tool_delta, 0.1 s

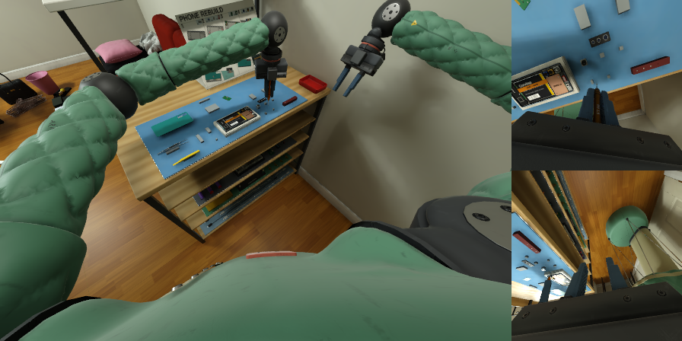R 304 350 572, -40 86 -31, 62 0 -79, 34. L 53 407 643, 0 100 -1, 99 0 10, 12. Base. Camera 506, 0 83 55, 100 0 0

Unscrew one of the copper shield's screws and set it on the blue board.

R500500500 L511521499500500538488 B500500500
